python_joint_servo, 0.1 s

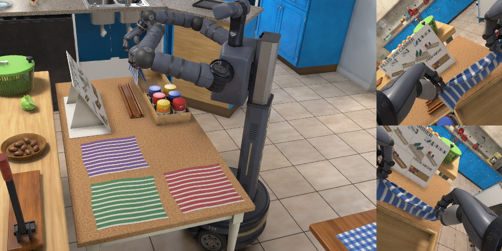R joints 99 30 -84 77 92 -64 13, 642 -69 206, -5 7 -100, 79 61 0, 0, tips 16 45 121, 21 58 125, 4 56 124, -12 52 121, -28 55 109. L joints 107 27 -90 106 70 -102 108, 539 81 206, 5 -7 -100, -85 -52 -1, 0, tips 15 -42 123, 22 -53 125, 4 -52 124, -12 -47 122, -28 -49 109. Torso joints 586. Base. Camera -332 1830 1035, 26 -81 -52, -94 -34 5
right.servo_j([1.724, 0.522, -1.464, 1.352, 1.612, -1.125, 0.228])
right.gripper.move(0.000)
right.move_thumb(0.016, 0.045, 0.121)
right.move_index(0.021, 0.058, 0.125)
right.move_middle(0.004, 0.056, 0.124)
right.move_ring(-0.012, 0.052, 0.121)
right.move_little(-0.028, 0.055, 0.109)
left.servo_j([1.872, 0.463, -1.571, 1.854, 1.220, -1.773, 1.890])
left.gripper.move(0.000)
left.move_thumb(0.015, -0.042, 0.123)
left.move_index(0.022, -0.053, 0.125)
left.move_middle(0.004, -0.052, 0.124)
left.move_ring(-0.012, -0.047, 0.122)
left.move_little(-0.028, -0.049, 0.109)
torso.move(0.586)
base.move(0.000, 0.000, 0.000)

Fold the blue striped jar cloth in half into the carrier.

right.servo_j([1.662, 0.517, -1.464, 1.317, 1.602, -1.080, 0.146])
right.move_thumb(0.017, 0.056, 0.117)
right.move_index(0.020, 0.047, 0.121)
right.move_middle(0.005, 0.053, 0.123)
left.servo_j([1.816, 0.428, -1.608, 1.837, 1.168, -1.758, 1.953])
left.move_thumb(0.017, -0.057, 0.117)
left.move_index(0.020, -0.042, 0.121)
left.move_middle(0.005, -0.048, 0.122)
left.move_little(-0.027, -0.050, 0.109)
